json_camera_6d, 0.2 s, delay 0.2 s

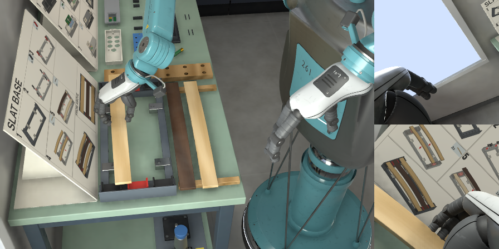R -175 -15 1234, -1 69 73, -99 8 -9, 31, tips 15 23 125, 23 69 125, 4 70 125. L 181 21 766, -2 69 72, 89 -32 33, 96, tips 15 12 123, 21 -106 124, 4 -106 125. Base. Camera 961, 2 -69 -72
{"right": {"position": [-0.175, -0.015, 1.234], "rotation": [0.119, 0.723, -0.681, -0.993, 0.080, -0.088], "gripper": 0.031, "thumb": [0.015, 0.023, 0.125], "index": [0.023, 0.069, 0.125], "middle": [0.004, 0.070, 0.125]}, "left": {"position": [0.181, 0.021, 0.766], "rotation": [-0.462, -0.647, 0.607, 0.887, -0.322, 0.331], "gripper": 0.096, "thumb": [0.015, 0.012, 0.123], "index": [0.021, -0.106, 0.124], "middle": [0.004, -0.106, 0.125]}, "base": [0.000, 0.000, 0.000]}

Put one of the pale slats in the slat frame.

{"right": {"position": [-0.193, -0.012, 1.231], "rotation": [0.120, 0.720, -0.683, -0.993, 0.076, -0.095], "gripper": 0.017, "thumb": [0.020, 0.064, 0.107], "index": [0.020, 0.040, 0.115], "middle": [0.004, 0.054, 0.119]}, "left": {"position": [0.182, 0.020, 0.766], "rotation": [-0.461, -0.648, 0.607, 0.887, -0.322, 0.331], "gripper": 0.096, "thumb": [0.015, 0.012, 0.123], "index": [0.021, -0.106, 0.124], "middle": [0.004, -0.106, 0.125]}, "base": [0.000, 0.000, 0.000]}
